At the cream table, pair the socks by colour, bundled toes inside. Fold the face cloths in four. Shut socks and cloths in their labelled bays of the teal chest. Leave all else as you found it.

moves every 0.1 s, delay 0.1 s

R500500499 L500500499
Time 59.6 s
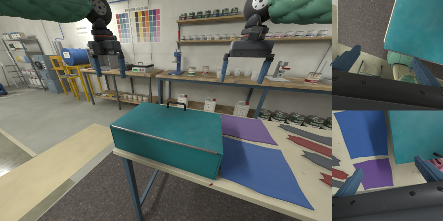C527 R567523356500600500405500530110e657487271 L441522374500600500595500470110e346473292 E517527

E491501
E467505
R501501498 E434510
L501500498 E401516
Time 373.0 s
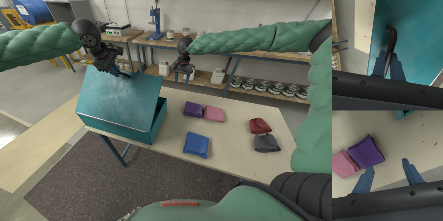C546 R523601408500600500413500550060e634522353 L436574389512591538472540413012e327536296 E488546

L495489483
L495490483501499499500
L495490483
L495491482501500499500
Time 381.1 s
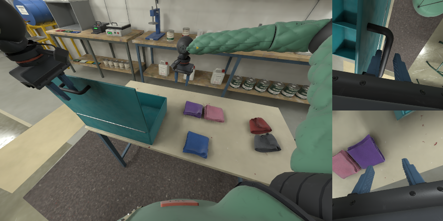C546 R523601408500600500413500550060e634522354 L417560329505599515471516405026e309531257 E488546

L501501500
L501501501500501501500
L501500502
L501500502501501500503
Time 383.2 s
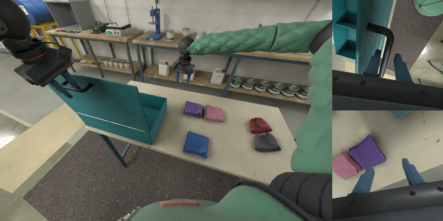C546 R525602409500600499416501555057e635523353 L418560332505599516470516406029e310531259 E488546

R519511504497515499500
R521513503497516499497
R521515503497517498500
R520515503497518498500e504504498
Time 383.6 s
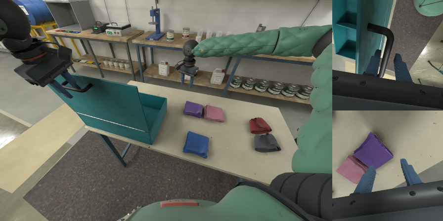C546 R533607411501600494431505572054e638525351 L418560332505599516470516406029e310531259 E488546

R518515503497518499500e504505498
R517515502497518499497e504506498
R517516502497518499500e504507498
R516516502497518499500 L501500499
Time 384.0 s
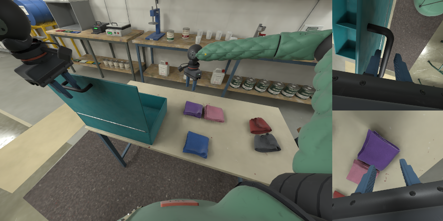C546 R540613412501599489452510587051e641528350 L418560332505599516470516406029e310531259 E488546

R514517501497518499500
R512517500497517498496
R511518500497517498500
R511518500497518499500
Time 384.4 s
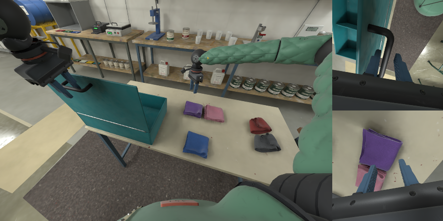C546 R546620413500599484477515596047e643531348 L418560332505599516470516406029e310531260 E488546

R509518500497518499500e500506501
R508519500497518499497e500505501
R507519500497517499500
R506519499497517499500
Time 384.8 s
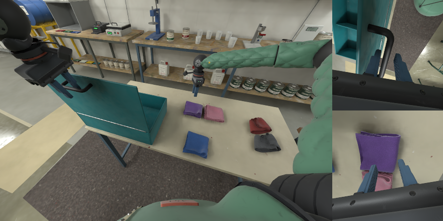C546 R550628414496598480503520598044e644534348 L418560332505599516470516406029e310531260 E488546

R504519498497518498500
R503519498497517498500
R502520498498512499500
R502520498499506500497
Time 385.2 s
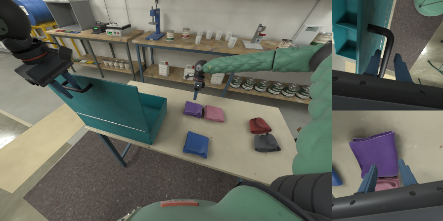C546 R552636413493597477527524593044e644537348 L418560332505599516470516406029e310531260 E488546

R501520498500502500497e496507504
R501517498500500500497e496506504
R500514498500500500497e497504503
R500511498e498503502
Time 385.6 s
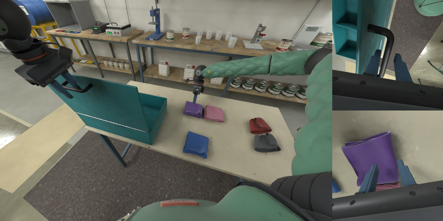C546 R552644413493597476530525592041e643541349 L418560332505599516470516406029e310531260 E488546

R500506498e496502503
hold
hold
hold
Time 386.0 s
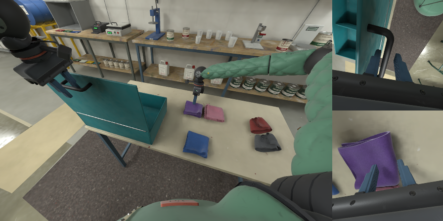C546 R552645412493597476530525592041e643540350 L418559332505599516470516406029e310531260 E488546

R500502499
R500503500
R500505500
R500506500501500501500
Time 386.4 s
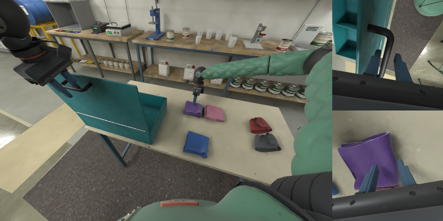C546 R552646413493597476530525592041e643541350 L418559332505599516470516406029e310531260 E488546

R500507500
R500507500
R500506500
R500504500
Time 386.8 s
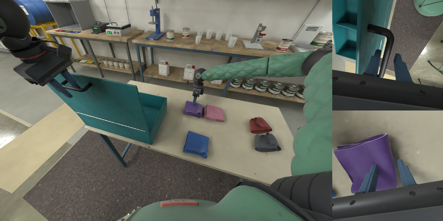C546 R552649413492597477530525592041e642542350 L418559332505599516470516406029e310531260 E488546

hold
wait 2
R500501499
R500502498
R500503498
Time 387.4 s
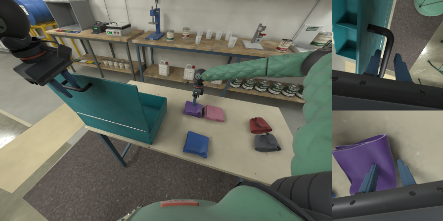C546 R552650413492597477530525592041e642542350 L418559332505599516470516406029e310531260 E488546

R500503498
R500503499
hold
R500502499
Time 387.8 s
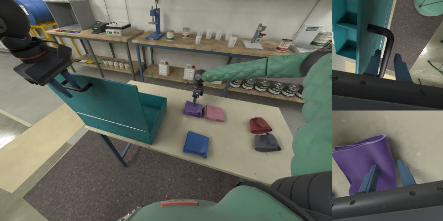C546 R552650413492597477530525592041e642543350 L418559332505599516470516406029e310531260 E488546

R500502498
R499502498500500500495
R499502497
R499502496500500500489
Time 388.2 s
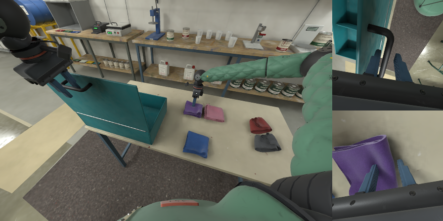C546 R552651413492597477530525592039e642543351 L418559332505599516470516406029e310531260 E488546

R499502495
R499502495501500500493
R500502495
R500502496500500500493
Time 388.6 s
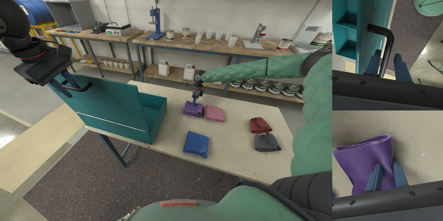C546 R551651411492597477530524592023e642543350 L418559332505599516470516406029e310531260 E488546

R500502496
R499503495500500500493
R499502495
R500502496500500500493
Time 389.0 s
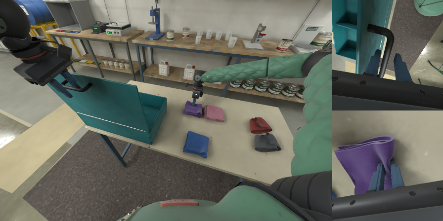C546 R551651410491597477530525592014e643543350 L418559332505599516470516406029e310531260 E488546

R500503497500500500493
R500504497500500499494
R501503498500500499494
R501503498500500500495
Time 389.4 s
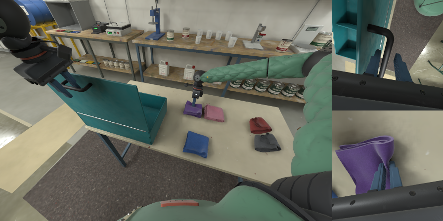C546 R551650410492597477530524592010e643543350 L418559332505599516470516406029e310531260 E488546

R501503498500500500495
R501503498500500500495
hold
hold
R500501498
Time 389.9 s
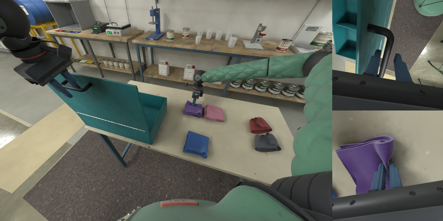C546 R551650410492597477530524592009e643543350 L418559332505599516470516406029e310531260 E488546

R500497497
R500491497
R500485496501500500500
R499479495
